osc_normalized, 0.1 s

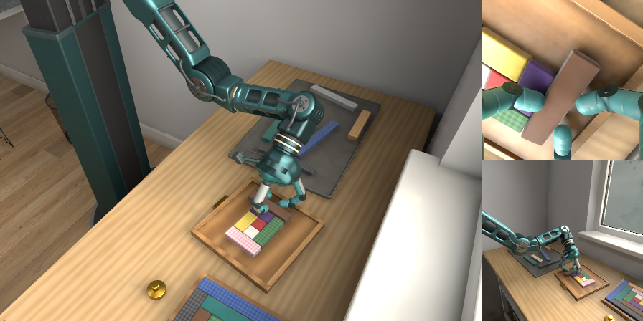R 529 -242 780, -4 -17 -98, 37 91 -17, 34, tips 0 -28 137, 21 12 135, -20 12 135. Base. Camera 634 -785 1473, -23 67 -70, 95 32 0

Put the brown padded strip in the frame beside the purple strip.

[0.000, 0.000, 0.000, 0.000, 0.000, 0.000, 0.52, 0.000, -0.007, 0.000, 0.009, 0.003, 0.000, -0.009, 0.003, 0.000, 0.000, 0.000, 0.000]
